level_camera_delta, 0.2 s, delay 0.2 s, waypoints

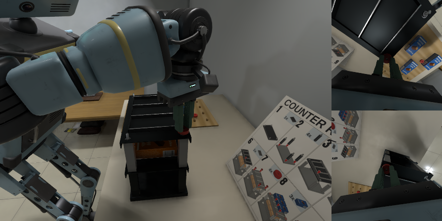R 38 234 354, 1 100 1, -81 1 -58, 17. L 14 234 596, 1 100 0, -52 0 85, 17. Base. Camera 1307, -1 48 88, 100 2 0

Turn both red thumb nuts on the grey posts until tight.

R502506500500603502500 L499506500501603501499 B499500500
